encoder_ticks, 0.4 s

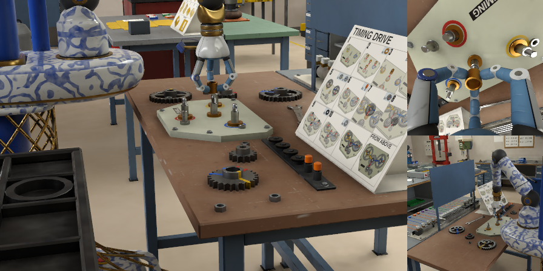R joints 2 36 -35 122 39 33 -91, 386 -203 85, 0 0 -100, 91 42 0, 23, tips 0 -22 132, 16 8 132, -15 8 132. Torso joints 580. Base. Camera -8 -1839 452, 21 94 -28, 97 -22 -3
2076,2461,1651,3440,2492,2418,1013,23,0,-22,132,16,8,132,-15,8,132,580,0,0,2048

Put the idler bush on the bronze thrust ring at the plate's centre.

2084,2471,1660,3434,2498,2414,1009,8,0,-16,128,9,2,127,-10,3,129,580,0,0,2048
